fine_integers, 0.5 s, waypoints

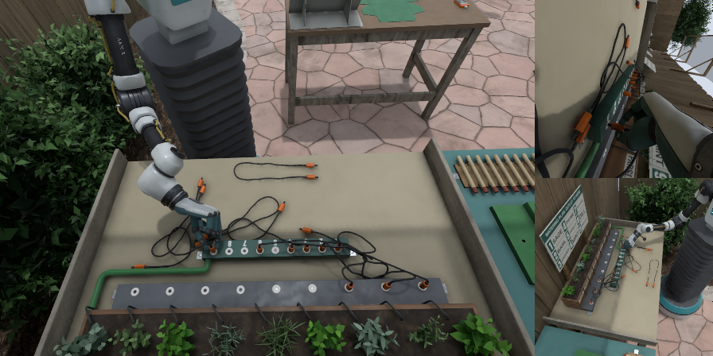R 603 -293 62, 79 -33 -52, 40 92 3, 2, tips 15 34 124, 16 59 126, 7 44 64, -10 43 57, -22 41 52. Base. Camera 922 -300 758, -48 30 -83, 58 82 -4
60314,-29344,6178,4492,20811,-2135,237,1537,3418,12431,1639,5875,12610,652,4435,6427,-1027,4276,5725,-2184,4093,5195,0,0,0

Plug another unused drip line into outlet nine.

60216,-29429,5326,4498,20815,-2126,58,1886,5098,11929,1851,4215,12036,652,4535,6315,-1036,4285,5709,-2184,4193,5095,-7,-9,0
